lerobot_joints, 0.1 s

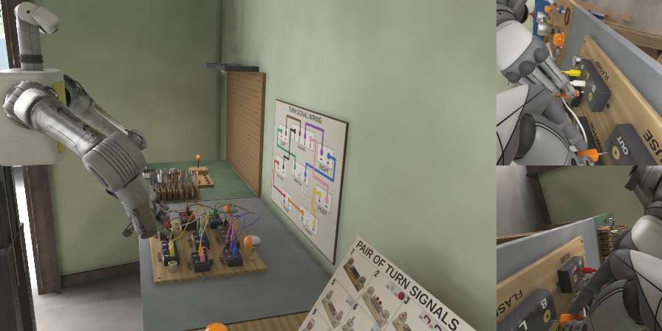R joints 54 66 -109 115 -65 -15 67, 445 -147 86, 65 16 -74, -25 97 0, 0, tips 17 39 134, 22 61 136, 7 49 68, -11 46 60. L joints 43 33 -97 120 -18 -62 26, 450 -38 88, 67 8 -74, -12 99 0, 1, tips 16 -38 134, 17 -61 136, 7 -49 67, -11 -47 60. Torso joints 885. Base. Camera 347 -1417 680, 28 92 -27, 96 -28 3
{"right_j1.pos": 53.9, "right_j2.pos": 66.2, "right_j3.pos": -108.6, "right_j4.pos": 115.4, "right_j5.pos": -65.0, "right_j6.pos": -15.3, "right_j7.pos": 67.3, "right_grip.pos": 0, "right_thumb_x.pos": 16.7, "right_thumb_y.pos": 39.0, "right_thumb_z.pos": 133.8, "right_index_x.pos": 21.8, "right_index_y.pos": 60.8, "right_index_z.pos": 135.7, "right_middle_x.pos": 7.0, "right_middle_y.pos": 49.0, "right_middle_z.pos": 67.5, "right_ring_x.pos": -11.0, "right_ring_y.pos": 46.5, "right_ring_z.pos": 59.9, "left_j1.pos": 42.8, "left_j2.pos": 32.7, "left_j3.pos": -97.3, "left_j4.pos": 119.9, "left_j5.pos": -18.3, "left_j6.pos": -62.5, "left_j7.pos": 26.4, "left_grip.pos": 1, "left_thumb_x.pos": 16.5, "left_thumb_y.pos": -38.0, "left_thumb_z.pos": 134.3, "left_index_x.pos": 17.3, "left_index_y.pos": -61.2, "left_index_z.pos": 136.1, "left_middle_x.pos": 7.1, "left_middle_y.pos": -48.6, "left_middle_z.pos": 67.4, "left_ring_x.pos": -11.1, "left_ring_y.pos": -46.6, "left_ring_z.pos": 59.5, "t1.pos": 885.1, "forward.pos": 0.0, "left.pos": 0.0, "turn_left.pos": 0.0}

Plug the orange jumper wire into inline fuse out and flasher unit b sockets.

{"right_j1.pos": 54.2, "right_j2.pos": 65.9, "right_j3.pos": -109.0, "right_j4.pos": 115.4, "right_j5.pos": -64.5, "right_j6.pos": -15.6, "right_j7.pos": 67.0, "right_grip.pos": 0, "right_thumb_x.pos": 18.6, "right_thumb_y.pos": 57.8, "right_thumb_z.pos": 126.9, "right_index_x.pos": 21.2, "right_index_y.pos": 41.0, "right_index_z.pos": 127.3, "right_middle_x.pos": 6.9, "right_middle_y.pos": 48.7, "right_middle_z.pos": 68.1, "right_ring_x.pos": -11.0, "right_ring_y.pos": 45.9, "right_ring_z.pos": 60.0, "left_j1.pos": 42.8, "left_j2.pos": 32.9, "left_j3.pos": -97.3, "left_j4.pos": 120.0, "left_j5.pos": -18.4, "left_j6.pos": -62.4, "left_j7.pos": 26.4, "left_grip.pos": 0, "left_thumb_x.pos": 21.6, "left_thumb_y.pos": -47.9, "left_thumb_z.pos": 131.3, "left_index_x.pos": 18.8, "left_index_y.pos": -51.3, "left_index_z.pos": 132.8, "left_middle_x.pos": 7.1, "left_middle_y.pos": -48.7, "left_middle_z.pos": 67.3, "left_ring_x.pos": -11.1, "left_ring_y.pos": -46.6, "left_ring_z.pos": 59.5, "t1.pos": 885.1, "forward.pos": 0.0, "left.pos": 0.0, "turn_left.pos": 0.0}
